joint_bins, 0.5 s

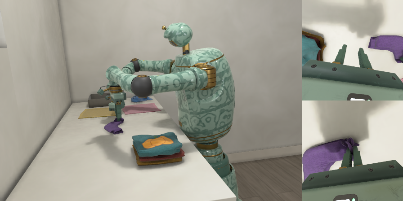R joints 111 41 -117 102 -113 89 -111, 496 -235 825, -7 -10 -99, -59 -80 13, 7. L joints 101 24 -84 98 -130 118 45, 500 72 933, 0 0 -100, 17 -99 0, 35. Torso joints 238. Base. Camera 506 1371 1282, -13 -97 -22, -99 15 -6

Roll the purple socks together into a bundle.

135 82 109 85 140 174 100 15 128 128 128 128 128 128 128 80 128 128 128 128
